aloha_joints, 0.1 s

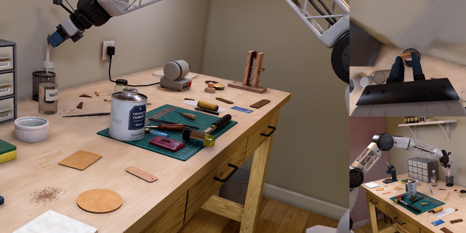R joints 17 24 19 70 43 30 -58, 1105 -274 1119, 73 13 -68, 17 -99 0, 21. Camera 413 1016 1334, 17 -94 -30, -97 -21 11
[0.304, 0.414, 0.333, 1.228, 0.748, 0.519, -1.014, 0.22]

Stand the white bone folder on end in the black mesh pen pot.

[0.307, 0.430, 0.319, 1.276, 0.816, 0.484, -1.093, 0.00]
